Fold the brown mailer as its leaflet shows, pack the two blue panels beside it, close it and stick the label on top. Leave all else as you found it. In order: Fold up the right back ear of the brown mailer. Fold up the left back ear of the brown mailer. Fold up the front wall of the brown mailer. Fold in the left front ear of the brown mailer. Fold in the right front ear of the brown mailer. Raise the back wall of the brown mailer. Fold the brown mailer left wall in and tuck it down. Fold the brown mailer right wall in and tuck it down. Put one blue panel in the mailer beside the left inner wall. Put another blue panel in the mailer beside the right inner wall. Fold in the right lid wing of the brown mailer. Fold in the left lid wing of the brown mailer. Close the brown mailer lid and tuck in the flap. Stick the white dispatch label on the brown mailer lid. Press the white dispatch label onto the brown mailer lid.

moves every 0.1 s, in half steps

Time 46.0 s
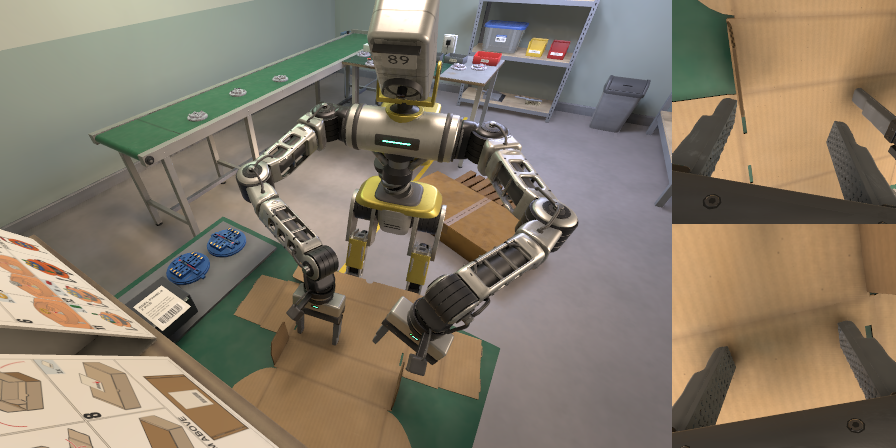C541 R486677358492598480406500535080e448611426 L526652337471595509426472561070e601603373

L524498589469554484497
L523508600469554486500e554484508
L524508602469554486500
R501524502 L522506603469554486500
R500526500 L522508601469554484500
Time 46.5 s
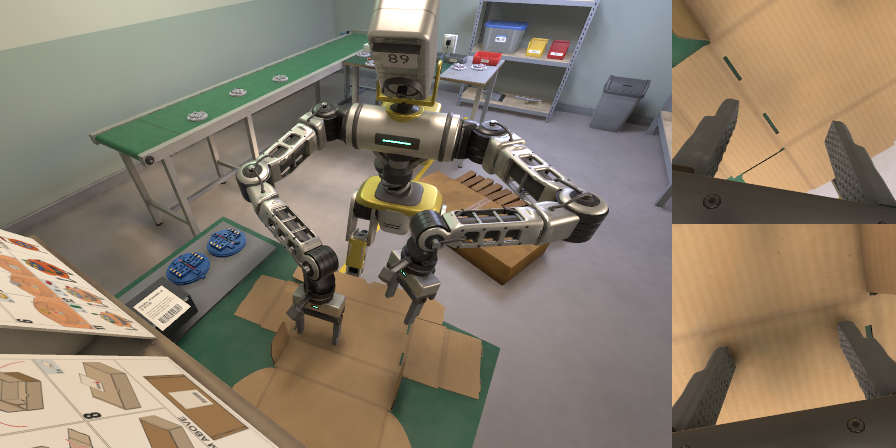C541 R486677358492598480406500535080e448611426 L533652363484598489464504593067e614599375

R500528500 L518512596469554484500
R501532502 L512520591469554484500e483492495
L500542581469554486500e462502490
Re503514501 L490562567471552485500e441516489
L485564552476544485500
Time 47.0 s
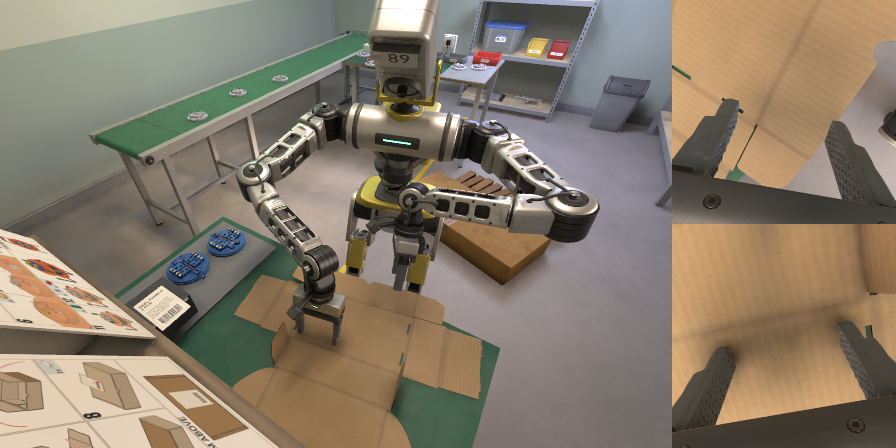C541 R486677358492598480406500535080e448611426 L535660387486593467515535592067e607599373

L486552537481534490500
L490530520490520495500
hold
hold
hold
